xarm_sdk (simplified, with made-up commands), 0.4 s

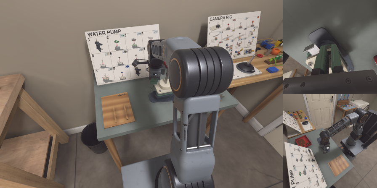R 509 -45 99, 0 0 -100, 95 -31 0, 9. Base. Head -14 49. Camera 16 147 590, 64 -16 -75, -25 -97 0
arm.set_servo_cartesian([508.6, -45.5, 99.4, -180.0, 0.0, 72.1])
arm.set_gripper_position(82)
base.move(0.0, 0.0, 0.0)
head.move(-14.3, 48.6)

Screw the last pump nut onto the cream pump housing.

arm.set_servo_cartesian([517.7, -54.5, 98.3, -180.0, -0.1, 19.7])
arm.set_gripper_position(1)
base.move(-0.1, 0.0, 0.0)
